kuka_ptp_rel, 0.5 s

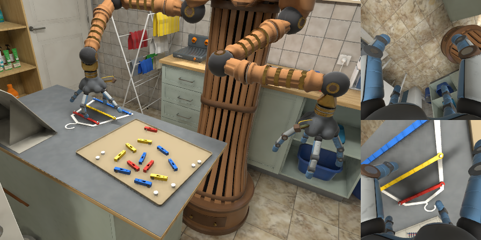R joints 91 95 -121 107 85 -58 15, 457 -634 62, 0 0 -100, 100 1 0, 147, tips 0 -87 179, 146 0 158, 0 80 179, -146 0 157. L joints -41 71 92 116 -72 -97 16, 580 377 149, 0 0 -100, 0 -100 0, 195, tips 0 110 179, 110 0 179, 0 -110 179, -110 0 179. Torso joints 459. Base. Camera 1439 141 704, -83 -25 -50, -32 94 6

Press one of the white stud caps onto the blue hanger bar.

R: PTP_REL {A1 -6.17, A2 -0.77, A3 1.06, A4 -1.49, A5 -0.13, A6 -1.02, A7 0.41}
R: GRIP(111.4)
R: SET_thumb({thumb_x 0.0, thumb_y 12.9, thumb_z 0.0})
R: SET_middle({middle_x 0.0, middle_y -18.0, middle_z 0.0})
L: PTP_REL {A1 0.06, A2 0.06, A3 -0.13, A4 0.05, A5 -0.10, A6 -0.10, A7 -0.08}
SET_torso({t1 -1.2})
